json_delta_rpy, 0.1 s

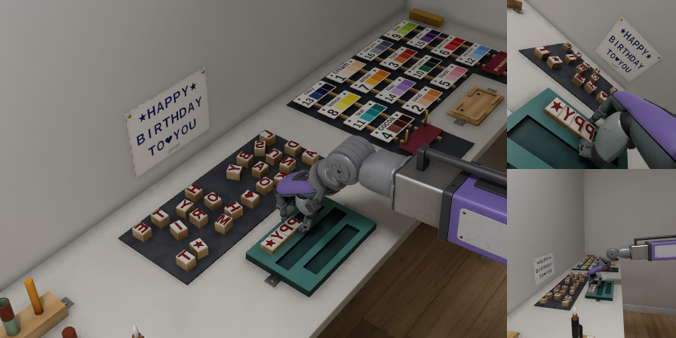R 698 104 832, 0 0 -100, 99 13 0, 12, tips 15 23 122, 15 67 123, 7 33 70, -8 28 65, -17 31 56. Base. Camera 38 776 1743, 58 -51 -64, -67 -74 -2

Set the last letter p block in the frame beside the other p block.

{"arm": {"position": {"x": 0.2, "y": 0.4, "z": 0.6}, "grip": 0.23, "index": {"index_x": 0.0, "index_y": 1.1, "index_z": 0.1}, "middle": {"middle_x": 0.0, "middle_y": 0.5, "middle_z": 4.6}, "ring": {"ring_x": 0.0, "ring_y": 0.5, "ring_z": 2.6}, "little": {"little_x": -0.1, "little_y": -0.5, "little_z": 3.3}}}
